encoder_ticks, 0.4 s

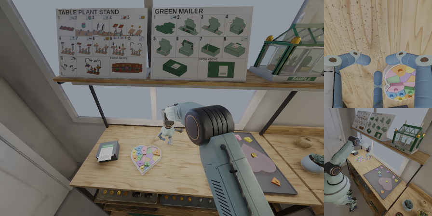R joints -20 47 77 -2 52 -124, 563 206 71, 0 0 -100, -82 57 0, 32, tips 0 -24 132, 21 12 133, -21 12 132. Torso joints 313. Base. Camera 57 215 722, 81 5 -58, 6 -100 0
1820,2578,2925,2020,2638,636,32,0,-24,132,21,12,133,-21,12,132,313,0,0,2048

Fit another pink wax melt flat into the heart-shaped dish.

1955,2592,2889,2032,2657,557,31,0,-23,132,21,11,132,-21,11,132,313,0,0,2048
